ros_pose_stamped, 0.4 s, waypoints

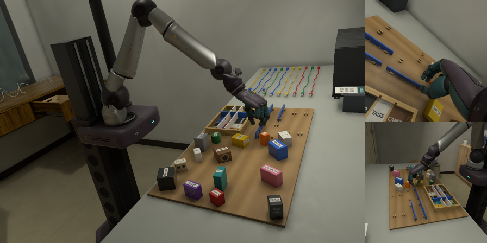R 599 135 848, 0 0 -100, 100 0 0, 13, tips 15 33 124, 24 61 125, 7 61 126, -10 40 66, -21 39 59. Base. Camera 861 -785 1300, -49 77 -40, 87 47 -17
pose: {position: {x: 0.5987, y: 0.1352, z: 0.8485}, orientation: {x: 0.708, y: 0.706, z: -0.002, w: 0.000}}
gripper: {position: 0.0133}
thumb: {thumb_x: 0.0148, thumb_y: 0.0325, thumb_z: 0.1245}
index: {index_x: 0.0240, index_y: 0.0606, index_z: 0.1252}
middle: {middle_x: 0.0065, middle_y: 0.0611, middle_z: 0.1255}
ring: {ring_x: -0.0103, ring_y: 0.0399, ring_z: 0.0658}
little: {little_x: -0.0215, little_y: 0.0394, little_z: 0.0593}
base: {forward: 0.0000, left: 0.0000, turn_left: 0.000}

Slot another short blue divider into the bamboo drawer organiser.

pose: {position: {x: 0.5981, y: 0.1349, z: 0.8135}, orientation: {x: 0.708, y: 0.706, z: -0.002, w: 0.000}}
gripper: {position: 0.0168}
thumb: {thumb_x: 0.0148, thumb_y: 0.0309, thumb_z: 0.1245}
index: {index_x: 0.0233, index_y: 0.0629, index_z: 0.1259}
middle: {middle_x: 0.0065, middle_y: 0.0627, middle_z: 0.1256}
ring: {ring_x: -0.0104, ring_y: 0.0400, ring_z: 0.0660}
little: {little_x: -0.0211, little_y: 0.0390, little_z: 0.0589}
base: {forward: 0.0000, left: 0.0001, turn_left: 0.000}
